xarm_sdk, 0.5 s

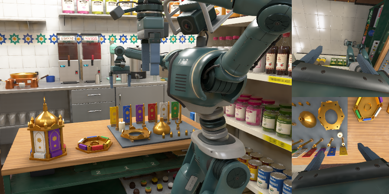R 313 -578 306, 0 0 -100, 94 34 0, 106. L 305 359 484, 0 0 -100, 0 -100 0, 110. Base. Camera 429 1016 538, -17 -97 -19, -99 17 -1
right.set_servo_cartesian([312.6, -578.3, 305.8, 179.8, -0.2, 109.9])
right.set_gripper_position(817)
left.set_servo_cartesian([305.2, 359.3, 484.0, 180.0, 0.0, 0.0])
left.set_gripper_position(850)
base.move(0.0, 0.0, 0.0)

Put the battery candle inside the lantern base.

right.set_servo_cartesian([311.6, -579.3, 221.4, 179.8, -0.1, 109.9])
right.set_gripper_position(466)
